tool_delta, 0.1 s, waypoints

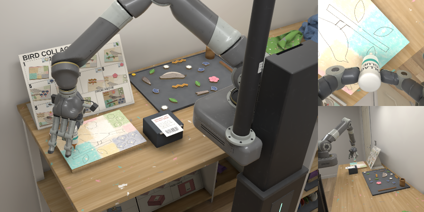R -281 1030 1205, 0 100 0, -32 0 -95, 27, tips 0 -28 158, 30 94 176, 0 22 159, -30 103 173. Base. Camera 1136, 2 60 80, 100 -3 0

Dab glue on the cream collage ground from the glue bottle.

R445445495501500500486t500506497m500491497r500505497 B501500500
